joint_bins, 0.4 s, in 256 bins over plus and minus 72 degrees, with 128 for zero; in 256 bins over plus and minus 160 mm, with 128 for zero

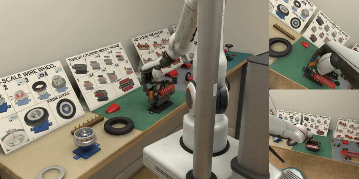R joints 31 -4 138 51 37 -104, 484 -115 115, 4 2 -100, 97 25 4, 2, tips 17 48 177, 31 80 178, 9 63 98, -14 59 88, -31 58 79. Torso joints 527. Base. Camera -468 675 641, 75 -54 -38, -60 -80 -5

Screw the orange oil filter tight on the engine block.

128 128 128 128 128 128 0 131 129 127 126 128 129 128 128 128 128 128 128 128 128 128 128 128 128 128
